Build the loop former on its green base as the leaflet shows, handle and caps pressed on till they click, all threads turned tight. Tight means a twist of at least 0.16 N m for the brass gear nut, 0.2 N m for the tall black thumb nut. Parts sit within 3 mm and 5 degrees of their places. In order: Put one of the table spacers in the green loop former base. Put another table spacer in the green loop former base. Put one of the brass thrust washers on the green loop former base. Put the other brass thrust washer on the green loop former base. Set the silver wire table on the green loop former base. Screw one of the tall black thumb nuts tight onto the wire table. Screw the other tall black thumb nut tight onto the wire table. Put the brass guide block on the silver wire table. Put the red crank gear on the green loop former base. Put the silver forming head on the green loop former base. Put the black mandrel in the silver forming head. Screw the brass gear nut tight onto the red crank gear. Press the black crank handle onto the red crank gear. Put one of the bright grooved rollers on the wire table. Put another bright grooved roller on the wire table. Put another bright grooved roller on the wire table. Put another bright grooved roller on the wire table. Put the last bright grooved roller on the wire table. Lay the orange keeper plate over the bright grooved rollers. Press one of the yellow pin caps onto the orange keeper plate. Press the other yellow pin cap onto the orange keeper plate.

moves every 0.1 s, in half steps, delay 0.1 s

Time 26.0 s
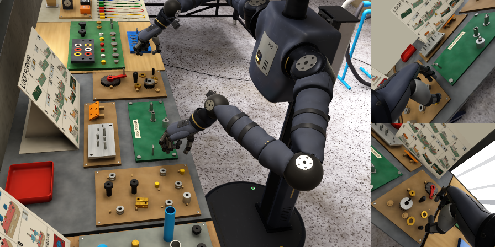C537 R473693622500600500407499463025t516519607i516575608m506544574r490540567l479539559e553636688 L509705486500600500599500489041t515481625i524425626m506425626r490460566l479461560e587659422

L524500393
L523500395500502500500
L521504405
L520506417500502500500
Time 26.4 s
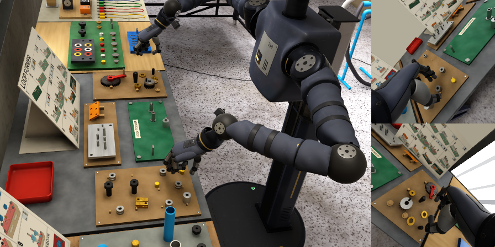C537 R473693622500600500407500463025t516519607i516575608m506544574r490540567l479539559e553636688 L514706463500600500599500487041t515481625i524425626m506425626r490460566l479461560e606645417

L515510439
L509514458
L504510480
L501504492
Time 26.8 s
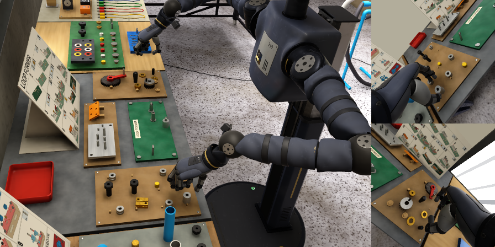C537 R473693622500600500407500463025t516519607i516575608m506544574r490540567l479539559e553636688 L517708449500600500599500486041t515481625i524425626m506425626r490460566l479461560e613639417

hold
hold
L501510503500502500500
L501520503
